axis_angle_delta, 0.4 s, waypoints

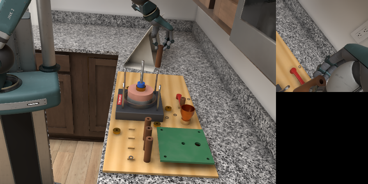R 76 618 1203, 0 -1 -100, 5 100 -1, 15, tips 16 30 124, 24 59 125, 6 61 125. Base. Camera 1015 179 1556, -82 31 -49, 31 95 8

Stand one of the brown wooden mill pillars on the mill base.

position: -2.3 1.2 -1.3; rotation: 0.18 0.04 0.98 2.1; gripper: 0.0; thumb: 0.2 1.9 -0.6; index: -0.2 -0.9 -0.3; middle: -0.1 -1.0 -0.4
base: 0.0 0.0 0.0
